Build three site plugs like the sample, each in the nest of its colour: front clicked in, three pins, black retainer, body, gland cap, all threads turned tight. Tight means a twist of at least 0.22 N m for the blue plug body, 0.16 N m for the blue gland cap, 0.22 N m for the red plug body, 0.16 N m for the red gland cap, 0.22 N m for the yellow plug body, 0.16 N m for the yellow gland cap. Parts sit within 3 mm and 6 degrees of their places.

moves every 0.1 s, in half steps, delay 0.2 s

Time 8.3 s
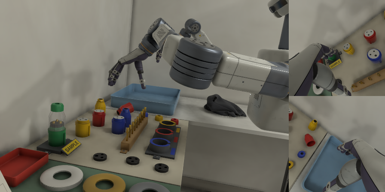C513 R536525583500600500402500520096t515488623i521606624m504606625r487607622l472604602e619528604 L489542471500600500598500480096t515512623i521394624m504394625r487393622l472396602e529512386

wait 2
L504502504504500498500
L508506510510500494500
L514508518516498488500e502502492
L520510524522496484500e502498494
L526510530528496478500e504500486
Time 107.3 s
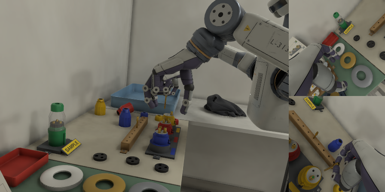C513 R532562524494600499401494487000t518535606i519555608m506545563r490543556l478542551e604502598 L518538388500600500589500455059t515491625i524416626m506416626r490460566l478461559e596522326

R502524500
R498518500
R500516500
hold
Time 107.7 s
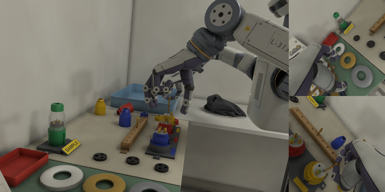C513 R535567524494600499401494487000t518535606i519555608m506545563r490543556l478542551e604505599 L518538388500600500589500455059t515491625i524416626m506416626r490460566l478461559e596522326

R500504500
hold
hold
hold
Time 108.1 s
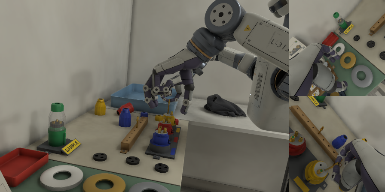C513 R535569524494600499401494487000t518535606i519555608m506545563r490543556l478542551e604506599 L518538388500600500589500455059t515491625i524416626m506416626r490460566l478461559e596522326

R500518500e496502500
R500534500e492510500
R500546500e488518498
R500544500e490520500
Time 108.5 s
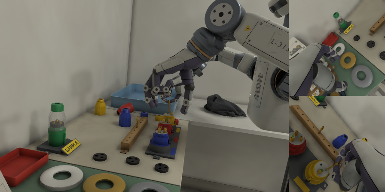C513 R535571524494600499401494487000t518535606i519555608m506545563r490543556l478542551e603506598 L518538388500600500589500455059t515491625i524416626m506416626r490460566l478461559e596522326

R502538500e492518500
R502526500t501504499i500497499e496512502
R500520500t500501500i500499500
R500518500t500499500i500501500
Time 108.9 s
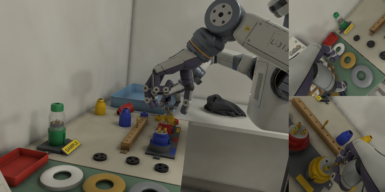C513 R535579524494600499401494487000t518535606i519555608m506545563r490543556l478542551e601509598 L518538388500600500589500455059t515491625i524416626m506416626r490460566l478461559e596522326

R500512500t500497500i500503500
Rt500495499i500505499
Rt500492501i499509499m500499505r500498504l501498503
Rt500497501i499507500m500498507r500499503l500499503
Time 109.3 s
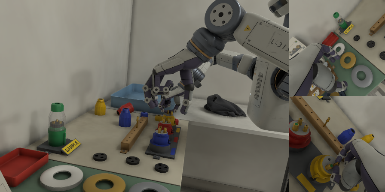C513 R535582524494600499401494487002t518533606i519557608m506545563r490543556l478542551e600511598 L518538388500600500589500455059t515491625i524416626m506416626r490460566l478461559e596522326

Ri499504500m500498508r500498507l501498505
R498490500500502500500t500502500m500500506r500500504l500499503
R498470498m500501505r500499503l500500502
R486458488500508500500r500500502l500500502
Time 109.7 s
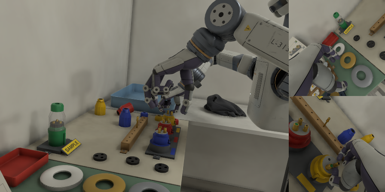C513 R535582524494600499401494487009t518529607i518564608m506542570r490541561l478540555e600511598 L518538388500600500589500455059t515491625i524416626m506416626r490460566l478461559e596522326

R466460476500520500500r500500502
R442474459500532500500r500500502e410470447
R422488443500544500500r500500502l500500501e381472419
R411498433500550500500l500500501
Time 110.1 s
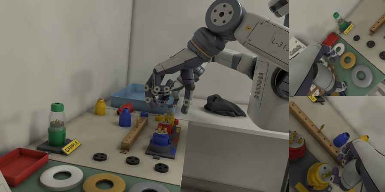C513 R531575521494600499400494497009t518530606i518565608m506543574r490541564l478540558e596508596 L518538388500600500589500455059t515491625i524416626m506416626r490460566l478461559e596522326

R409506429500554500500r500499501
R415510433500552500500r500499501
R421514439500548500500e413512389
R434518451500538500500l501499501e437514407
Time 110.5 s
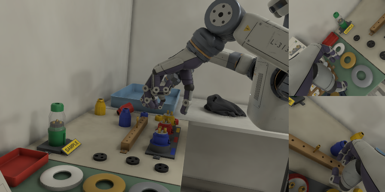C513 R513575508494600501405494531009t518530606i518565608m506544574r490541566l478540559e572505577 L518538388500600500589500455059t515491625i524416626m506416626r490460566l478461559e596522326

R456522468500526500500e461516436
R476518482500514502500
R492510494
hold
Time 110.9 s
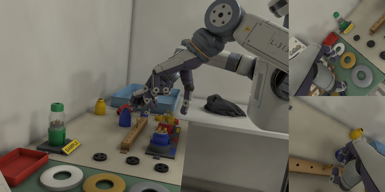C513 R501579499496600503416495553009t518530606i518565608m506544574r490540566l479539560e558508558 L518538388500600500589500455059t515491625i524416626m506416626r490460566l478461559e596522326

hold
hold
R500510502
R500522502502500498500t500505500i501495500
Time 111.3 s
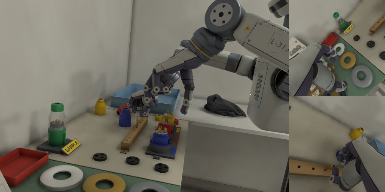C513 R501579498495600503416494554009t518530606i518565608m506544574r490540566l479539560e557509556 L518538388500600500589500455059t515491625i524416626m506416626r490460566l478461559e596522326

R500528502
R500526500
R500516500i500495500
Ri500495500
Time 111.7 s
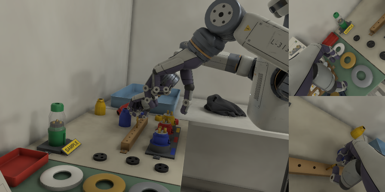C513 R501583499496600504416494554004t518533606i518561608m506544574r490540566l479539560e557511556 L518538388500600500589500455059t515491625i524416626m506416626r490460566l478461559e596522326

Rt500501500i500495500
Rt500502500i501495500
Rt500500499i500499499
R500490500t501503497i501497497m500500497r500500497l500501498
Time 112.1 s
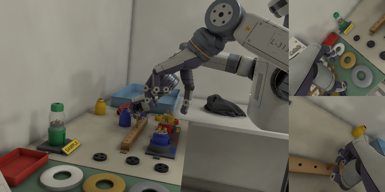C513 R501585499496600504416494554000t518535607i519556608m506544574r490540566l479539560e556512556 L518538388500600500589500455059t515491625i524416626m506416626r490460566l478461559e596522326

R500470500t501504497i501496497l501500497
R504448504m500500497r500500497e510464510
R510436508t500505498i500495498m500500497r500500497l501500497
R526434520m500500497r500500497
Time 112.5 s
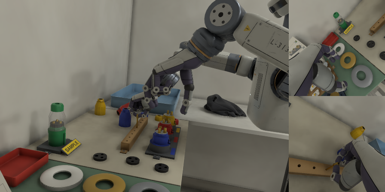C513 R501581499496600504416494554000t518535605i519555607m506544571r490540564l479539557e557511556 L518538388500600500589500455059t515491625i524416626m506416626r490460566l478461559e596522326

R550438538m500500497r500500497l500500498
R568444555m500500497r500500497l500500498
R575454563e559468573
R577462563m500500497r500501497l500501498e563472571
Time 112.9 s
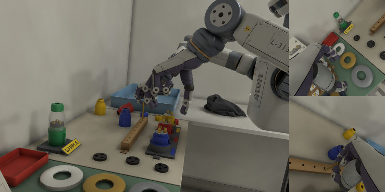C513 R508568504495600504416494554000t518535606i519555607m506544568r490540561l479539555e561503562 L518538388500600500589500455059t515491625i524416626m506416626r490460566l478461559e596522326

R575468561500500500500e565480567
R562482551m500500497l500501498
R544498536
R524506518i501495498m500501498r499501499l500501499
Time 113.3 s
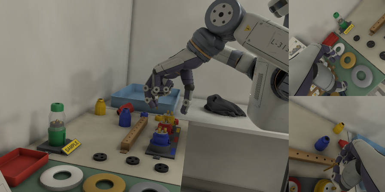C513 R523560516494600503416494554000t518535606i519555607m507544565r490540558l479540552e574498576 L518538388500600500589500455059t515491625i524416626m506416626r490460566l478461559e596522326

hold
R502502500
Rr500502499
hold
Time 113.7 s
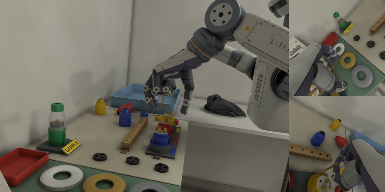C513 R528561520495600503416494554000t518535606i519555608m507545563r490541557l478541551e579498582 L518538388500600500589500455059t515491625i524416626m506416626r490460566l478461559e596522326

R502500500
R520502498
R536504496
R536514496
R522526498
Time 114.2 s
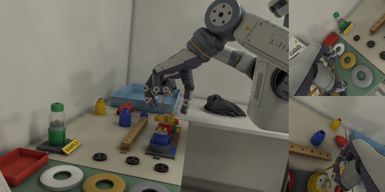C513 R529561520495600503416494554000t518535606i519555608m507545563r490543556l478541551e579498582 L518538388500600500589500455059t515491625i524416626m506416626r490460566l478461559e596522326

R508530500
R502526500e494506496
R500518500
R500514500
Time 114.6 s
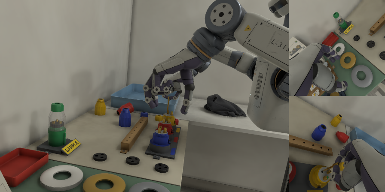C513 R534566520495600503416494554000t518535606i519555608m507545563r490543556l478541551e579500583 L518538388500600500589500455059t515491625i524416626m506416626r490460566l478461559e596522326

R500510500
hold
hold
hold
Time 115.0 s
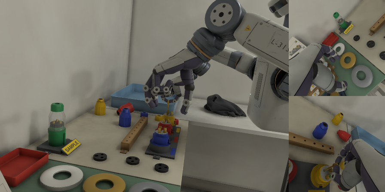C513 R534569520495600503416494554000t518535606i519555608m507545563r490543556l478541551e578501582 L518538388500600500589500455059t515491625i524416626m506416626r490460566l478461559e596522326

R502516498
R502534496
R502546496
R500546498
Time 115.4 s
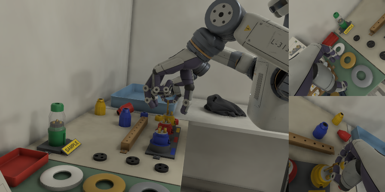C513 R534570519495600503416494554000t518535606i519555608m507545563r490543556l478541551e578502582 L518538388500600500589500455059t515491625i524416626m506416626r490460566l478461559e596522326

R500536498
R502528498t501504499i501496498
R502520498t500501499i500499499
R500518498t500499500i500501500e494504496
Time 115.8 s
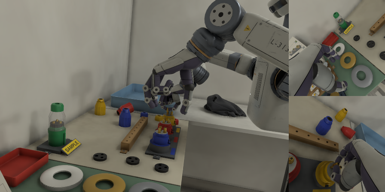C513 R534578519495600503416494554000t518535606i519555608m507545563r490543556l478541551e575507581 L518538388500600500589500455059t515491625i524416626m506416626r490460566l478461559e596522326

R500510500t500497500i500503500
Rt500495500i499505500
R500500500t500492501i499509499m500499505r500500503l500499502
Rt500497500i499507500m500499506r500499504l501498505
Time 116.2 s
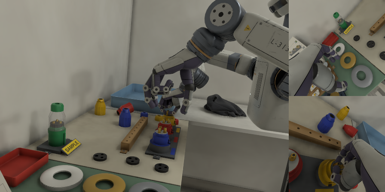C513 R534582519495600503416494554001t518534606i519556608m507545563r490543556l478541551e574509580 L518538388500600500589500455059t515491625i524416626m506416626r490460566l478461559e596522326

Rm500500506r500498507l500499504
R500488502t500501500m500500506 L498498506500498500500t500501500i500499500m500499500
R500470504m500500506r500500503l500500502 L494496516500494500500
R506450518500496500500r500500502 L488508534498486500500
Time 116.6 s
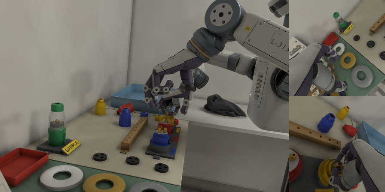C513 R534582519495600503416494554010t517529606i518564608m507544568r490542560l479540555e574509580 L518538388500600500589500455059t515491625i524416626m506416626r490460566l478461559e596522326

R516440542500488498500r500500502 L480532552498478500500
R523434568498482498500l500500502 L475556568500474500500
R529436586498478498500r500500502e641484581 L473570576500470502500
R533440592498476498500r500499501 L471578576500468502500
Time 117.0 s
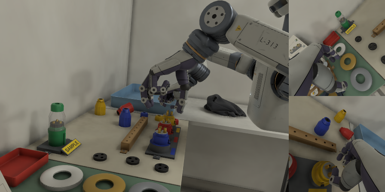C513 R536573522495600503414494551010t518529606i518565608m507544574r490541564l478540557e581505586 L515540394500600500593500464061t515491625i524415626m506415626r490460566l478461559e590520327

R533442596500476498500l501500501 L471582576500468500500
R533444598500474498500 L471584574500468500500e406486545
R533444600500474498500 L471584574500468502500
R535446602500474498500 L471582574500470502500
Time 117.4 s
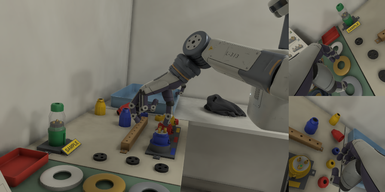C513 R542561540496600501407496537010t517529606i518565608m507544574r490540566l478540559e612505601 L510556409500600500599500484061t515491625i524415626m506415626r490460566l478461559e575517333

R535448602500474498500 L471586574500470500500
R533450600500474498500 L473582570500470500500
R533450602500474496500 L473582566502472502500e421524583
R535452600502474496500 L480572552502478502500
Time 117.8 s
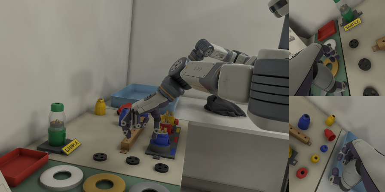C513 R549550561498600500402498519010t517529606i518565608m507544574r490540566l479540559e641517605 L504573424500600499600500506061t515491625i524415626m506415626r490460566l478461559e554517346

R535456596502476498500 L488556536500484500500
R529468578502480498500e520526492 L494534518
R520484556502484498500e510518496
R510496532 L498502500
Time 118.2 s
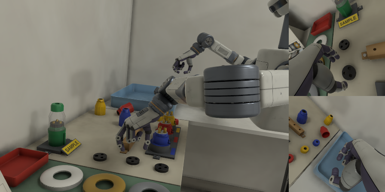C513 R555541579499600500400499504010t517529606i518565608m507544574r490540566l479540559e653524603 L500587435500600500598500521061t515491625i524415626m506415626r490460566l478461559e541522360

R504502514500496500500
R502502504
hold
hold
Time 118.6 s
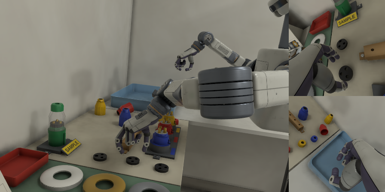C513 R559538589500600500400500494010t517529606i518565608m507544574r490540566l479540559e655527602 L499589436500600500597500523061t515491625i524415626m506415626r490460566l478461559e540523362

L500518500500498502500t500496500i500505500m500505500
L500536500t500495500i500502500m500503499r500500499
L500544498t500496500i500504500m500504500r501500500
L500536498t500496500i500502500m500503500r500500499
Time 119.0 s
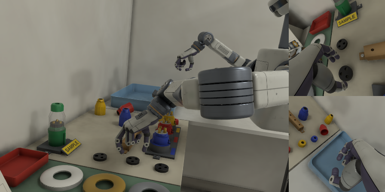C513 R559538589500600500400500494010t517529606i518565608m507544574r490540566l479540559e655527602 L499590436499600500597501523060t515491625i524416626m506416626r490460566l478461559e540524362

L502522500t501489499i500506500m500506499r500500497l501500498
L500510500t500496500m500505500r499500500l501500500
Lt500496500i500505500m500505500r500500501
L500502500t500497500i500505500m500504500
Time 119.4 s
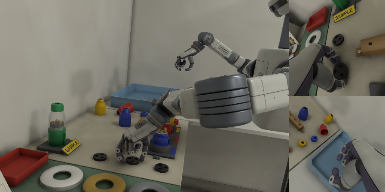C513 R559538589500600500400500494010t517529606i518565608m507544574r490540566l479540559e655527602 L499598436499600500597501523048t515484625i524420626m506421625r490460565l478461559e540528363

Lt500501500i500505500m501500500
Li500502500
Lt500492499i500503499m500504499r500500499
Lt501483497i499507499m500509498r500500497l500500498
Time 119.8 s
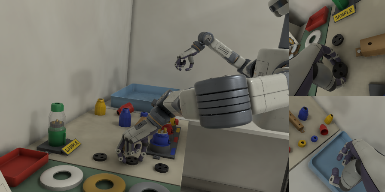C513 R559538589500600500400500494010t517529606i518565608m507544574r490540566l479540559e655527602 L499598436499600500597501523041t515482624i524426626m506425625r490460566l479461559e540528363

Lt502477495i499510498m499511497
Lr500500497l501500497
Lt502477495i499511498m500511497r500500497
L498494500t502478495m500511497l501499497
